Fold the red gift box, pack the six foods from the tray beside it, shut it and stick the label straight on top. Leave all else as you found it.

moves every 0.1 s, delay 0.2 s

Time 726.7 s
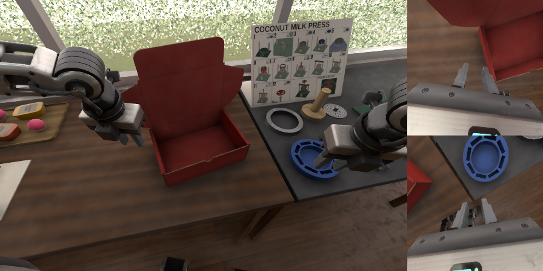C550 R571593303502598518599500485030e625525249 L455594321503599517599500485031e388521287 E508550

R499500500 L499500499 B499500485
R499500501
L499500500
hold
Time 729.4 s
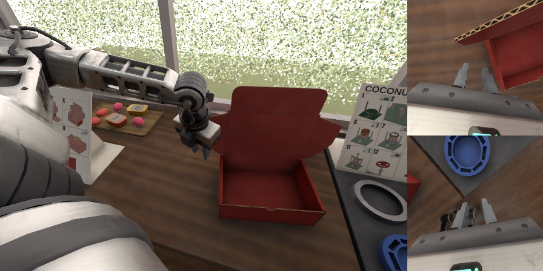C541 R599597251511598513574500433030e615528176 L496598342508598518579505440028e421529330 E542540

L464506537504494502500
L466508539504494502500
L468510540504494502500
L470512541504494502500
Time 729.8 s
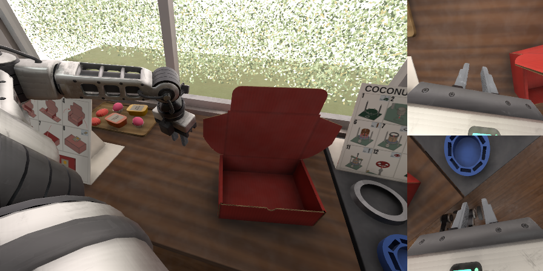C541 R599597251511598513574500433030e615528176 L480600358504597524584510447028e410534322 E542540

L472514541505494502497
L474515541505495501500
L475515542505495501500
L476516543504494501500
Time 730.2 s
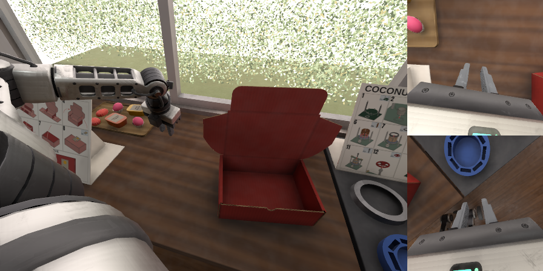C541 R599597251512598513574500433030e615528176 L467605376499595530588515456025e409535321 E542540

L476516543504494501500
L476515543505495501500
L476515541505495501500
L480514537505495501500
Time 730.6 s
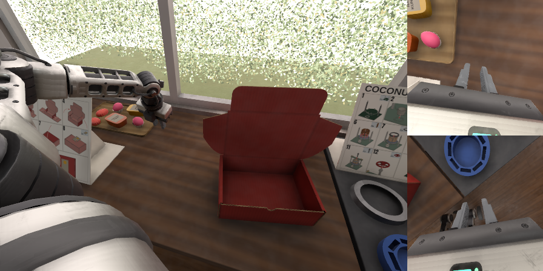C541 R599597251512598513574500433030e615528176 L456612394495594535592519464025e414535325 E542540

L483512532504496500500
L488509523503497500500
L493505515
L498502507501499500500
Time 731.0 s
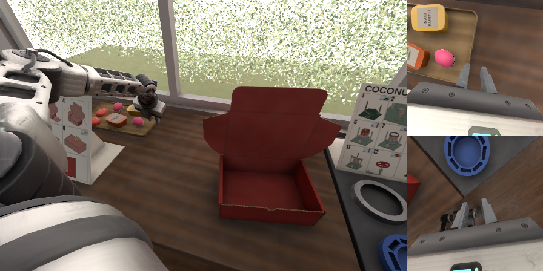C541 R599597251512598513574500433030e615528176 L446618411491591540593522472025e422536331 E542540

hold
L500500500
L500500500
hold
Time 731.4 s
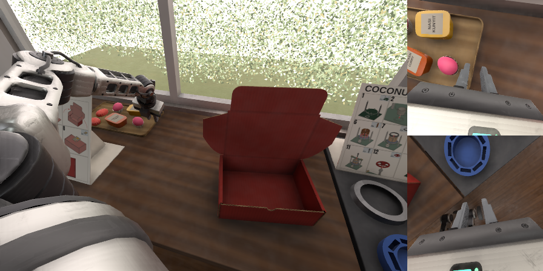C541 R599597251512598513574500433030e615528176 L445619415490590542594522474025e425538332 E542540

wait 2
L499506503
L498512505
L498515506
L498514506
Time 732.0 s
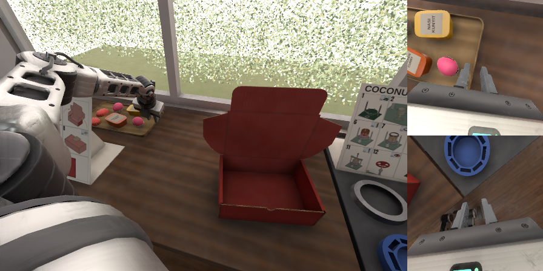C541 R599597251512598513574500433030e615528176 L444621416490590542594522474025e425538333 E542540

L498513506
L498512505
L499508504
hold
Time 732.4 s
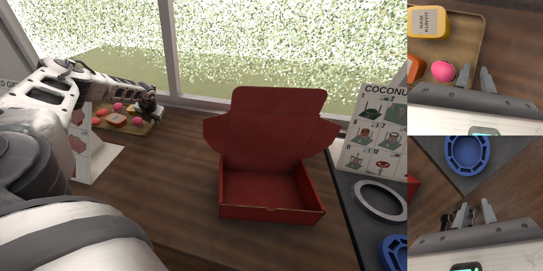C541 R599597251512598513574500433030e615528176 L443627418490590542594522474025e430541335 E542540

hold
hold
L500500500500500500475
hold
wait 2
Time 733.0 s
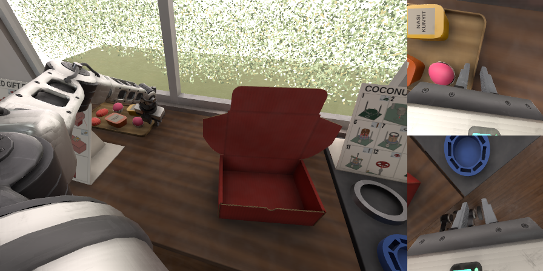C541 R599597251512598513574500433030e615528176 L443628419490590542594522474025e432543335 E542540

hold
hold
L504500498
L508500497
L514500496500501501500
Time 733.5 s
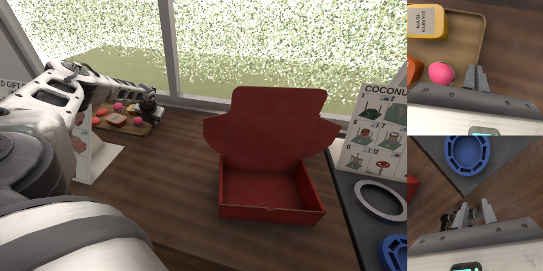C541 R599597251512598513574500433030e615528176 L443628419491591541594522474005e432543335 E542540

L518500495
L523500493500501500500
L526500492e506495503
L529500491499501499500e509493504
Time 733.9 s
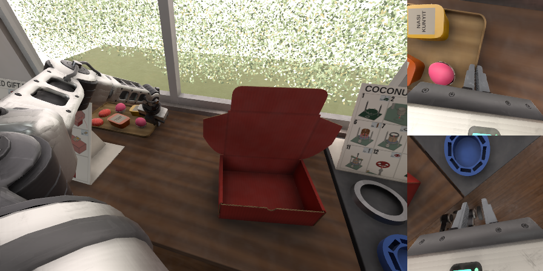C541 R599597251512598513574500433030e615528176 L448628417490590542594522474005e432542335 E542540

L531500490499501498500e507496503
L531500490499501498500e506499502
L531500490499501498500e508499503
L531500490499501497500e509496503
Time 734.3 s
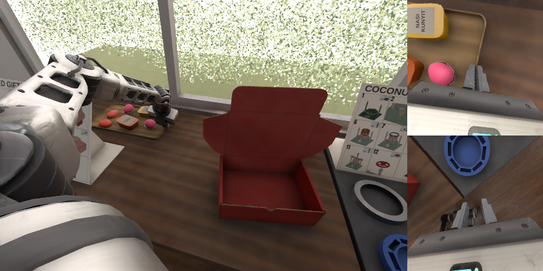C541 R599597250512598513574500433030e615528176 L460628413492591541594520473005e435540337 E542540

L531500490499501497500e509498503
L531500490499501498500
L529500489499502498500
L528500486499503497500
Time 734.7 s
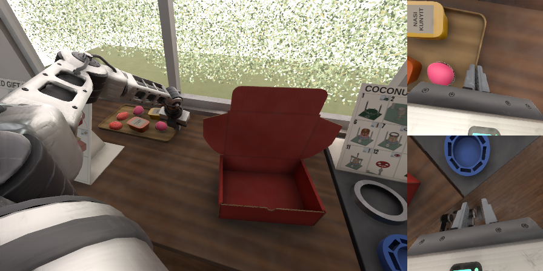C541 R599597251512598513574500433030e615528176 L473628409496592540595516472004e438539338 E542540

L526500483499504497500
L522500478499507497500
L515500473499510497500
L506500470499512498500
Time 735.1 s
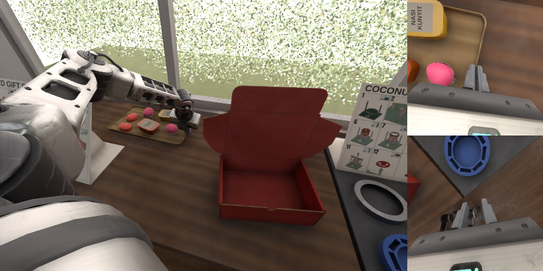C541 R599597251512598513574500433030e615528176 L485628403502592539594512469004e441539338 E542540

L500500470499513500500
L496500472500513501500
L493500474500513501500
L492500478500511501500
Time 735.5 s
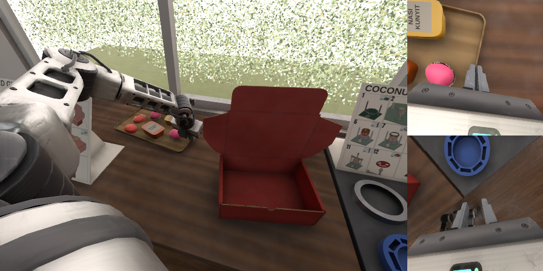C541 R599597251512598513574500433030e615528176 L489628390511592537588508454004e433537336 E542540

L493500482500509501500
L495500487500508501500
L496500490499506501500
L498500494
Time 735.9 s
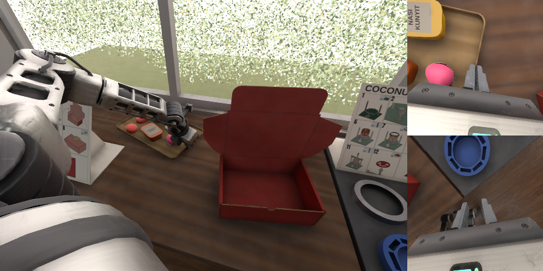C541 R599597250512598513574500433030e615528176 L486628381516592535580508441004e424537332 E542540

L499500497500502501500
hold
hold
L500500500500501500500
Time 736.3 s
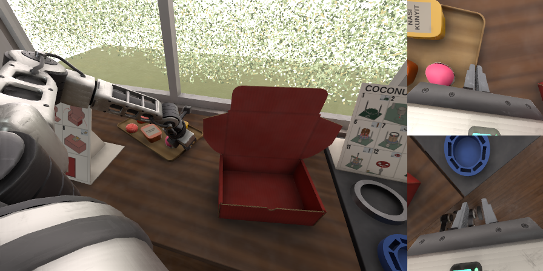C541 R599597250512598513574500433030e615528176 L484628378518592534577508437004e422537331 E542540

hold
hold
L499500496501503501500
L497500491501505501500
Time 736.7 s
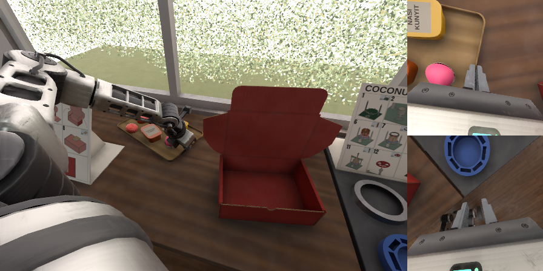C541 R599597251512598513574500433030e615528176 L484628378518592534577508437004e422537331 E542540

L495500487500507500500
L494500484500509500500
L492500479500511501500
L490500474500512501500
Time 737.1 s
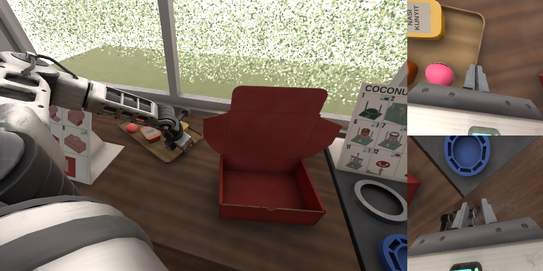C541 R599597251512598513574500433030e615528176 L483628374520592532573508432004e419537329 E542540

L489500471500513500500
L490500470500513500500
L490500471501513501500
L490500471501512501500
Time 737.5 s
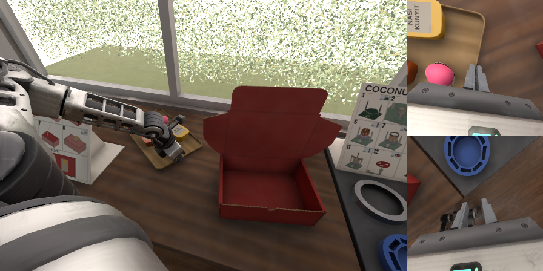C541 R599597251512598513574500433030e615528176 L478628362526592528560508420004e411537322 E542540

L489499470500512500500
L489500470500512500500e485495483
L490500470501511500500e488492485
Re499498501 L490500470500510501500e490490486
